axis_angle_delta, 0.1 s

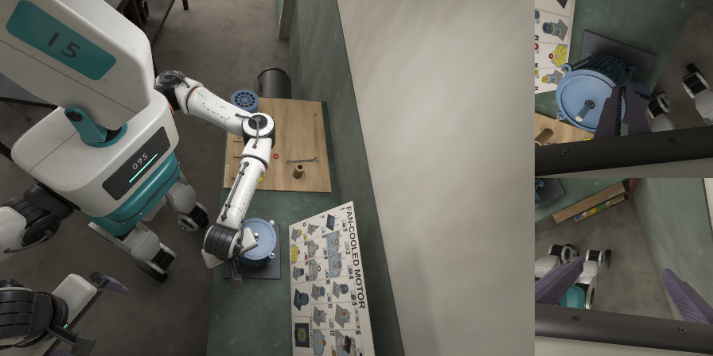R 309 -315 357, 0 0 -100, 0 -100 0, 128. L 455 -20 181, 4 17 -98, -54 -83 -17, 9. Base. Camera 556 -174 1019, -17 44 -88, 85 51 9

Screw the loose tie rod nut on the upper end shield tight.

right position: 0.0 0.0 0.0
left rotation: 0.05 0.17 -0.98 17.8; gripper: 0.7
